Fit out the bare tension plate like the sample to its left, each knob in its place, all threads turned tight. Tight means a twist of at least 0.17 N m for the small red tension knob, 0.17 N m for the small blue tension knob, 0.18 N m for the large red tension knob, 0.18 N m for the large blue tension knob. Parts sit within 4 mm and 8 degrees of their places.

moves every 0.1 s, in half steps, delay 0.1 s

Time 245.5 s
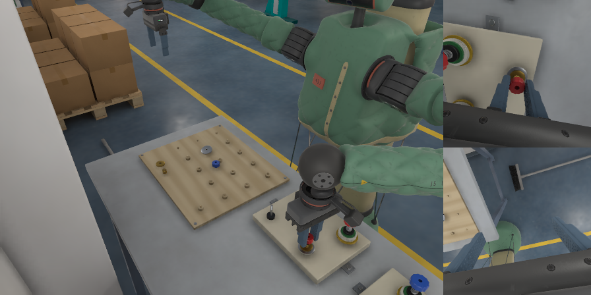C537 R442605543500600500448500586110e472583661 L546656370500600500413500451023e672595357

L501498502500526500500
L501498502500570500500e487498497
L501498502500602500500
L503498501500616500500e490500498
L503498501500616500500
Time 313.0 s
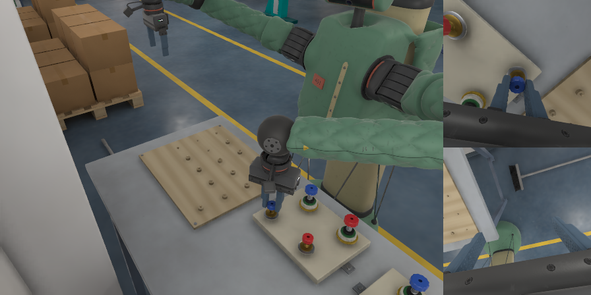C537 R442605543500600500448500586110e472583661 L529656396500600500418500557023e648582357

L503498501500616500500
L503498501500616500500e489512496
L503498501500616500500
L503498501500618500500e489512496
L503498501500614500500
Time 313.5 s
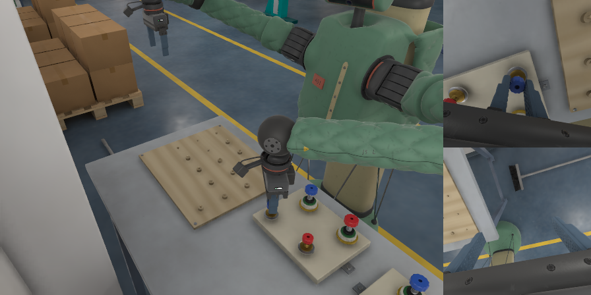C537 R442605543500600500448500586110e472583661 L529656396500600500520500598023e649586356

L503498501500614500500e487510497
L503498501500616500500
L503498501500614500500e486510498
L503498501500614500500
L503498501500614500500e486510498
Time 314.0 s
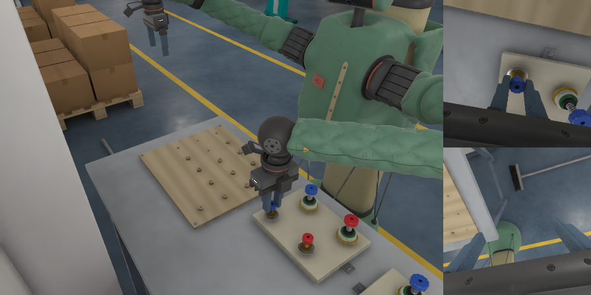C537 R442605543500600500448500586110e472583661 L529656396500600500594500533023e649590355

L503498501500614500500
L503498501500614500500e486510498
L503498501500616500500
L503498501500616500500e488506499
L503498501500618500500
